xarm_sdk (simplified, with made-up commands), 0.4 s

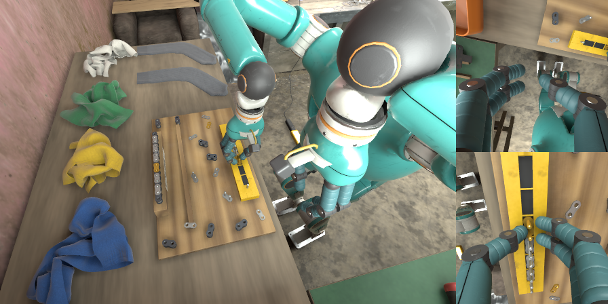R 432 -1 48, 12 -1 -99, 99 -12 12, 9, tips 0 -14 145, 12 12 147, -12 12 146. L 420 221 224, 0 0 -100, 0 -100 0, 16, tips 0 17 145, 12 -16 147, -12 -16 147. Base. Camera 601 334 550, -23 -57 -79, -93 38 1
right.set_servo_cartesian([432.0, -1.4, 47.9, 173.1, -0.2, 82.9])
right.set_gripper_position(60)
right.move_thumb(0.0, -13.9, 145.3)
right.move_index(11.5, 12.2, 146.5)
right.move_middle(-11.5, 12.1, 146.4)
left.set_servo_cartesian([420.0, 221.5, 224.2, -179.7, 0.1, 0.1])
left.set_gripper_position(109)
left.move_thumb(0.0, 17.2, 145.2)
left.move_index(11.5, -16.1, 146.6)
left.move_middle(-11.5, -16.1, 146.6)
base.move(0.0, 0.0, 0.0)

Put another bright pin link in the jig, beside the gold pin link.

right.set_servo_cartesian([432.4, -1.7, 59.6, 173.2, -0.1, 82.9])
right.set_gripper_position(86)
right.move_thumb(0.0, -16.1, 145.3)
right.move_index(11.5, 14.2, 146.5)
right.move_middle(-11.5, 14.3, 146.5)
left.set_gripper_position(110)
left.move_thumb(0.0, 17.9, 145.4)
left.move_index(11.5, -16.4, 146.0)
left.move_middle(-11.5, -16.4, 146.0)
base.move(-0.1, 0.0, 0.0)
